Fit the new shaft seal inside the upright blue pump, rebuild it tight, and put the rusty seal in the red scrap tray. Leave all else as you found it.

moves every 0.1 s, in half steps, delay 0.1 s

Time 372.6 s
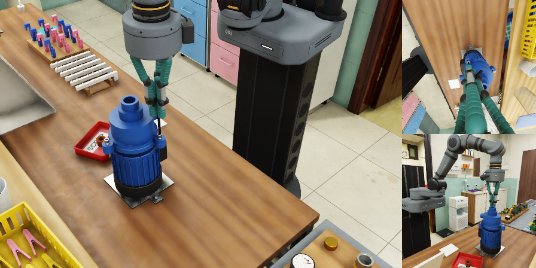C540 R480629420500600500496500400004e505542472

R500510500500486500500
R500508500500546500500
R500508500502594499500
R500508500502616499500
R500508500502620499500e519504489
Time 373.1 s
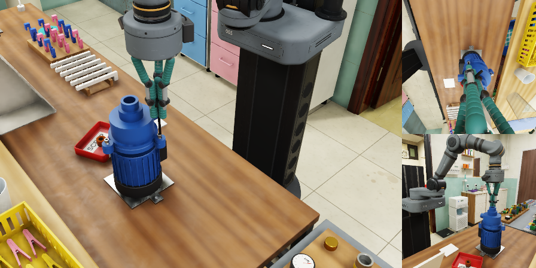C540 R480629420500600499469500405004e507542471

R501508502501618497500
R501508502502618499500
R503508501503620498500
R503508501502620496500
R503508501501620497500
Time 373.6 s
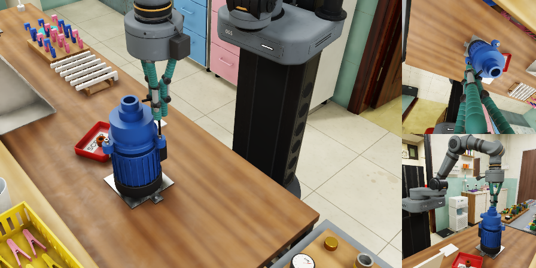C540 R480629420500600499401500486004e510543469

R503508501501620497500
R503508501502620496500
R502508499502622496500
R502508499501620497500
R503508501501618497500
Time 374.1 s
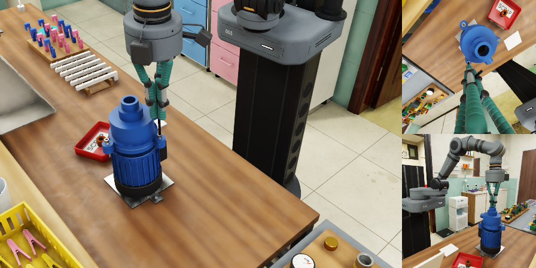C540 R480629419500600500445501584004e512545468

R503508501501618497500e513514490
R502508499501620497500
R503506498502618499500
R502504499501620497500
R502502499499620498500
